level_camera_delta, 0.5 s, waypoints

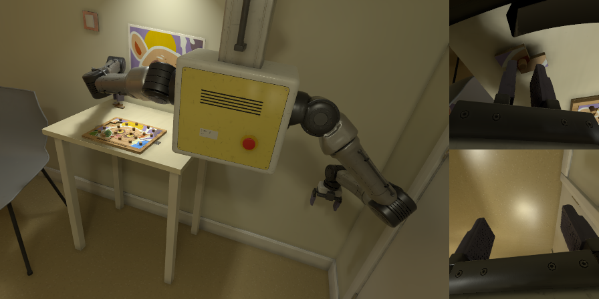R 566 752 948, 0 100 0, 98 0 -21, 94. L -484 533 1358, 1 100 -1, 76 -2 -66, 22. Base. Camera 1340, 7 49 87, 99 -14 0

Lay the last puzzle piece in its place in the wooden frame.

R499500499500500500500 L498522501501501502500 B500500500
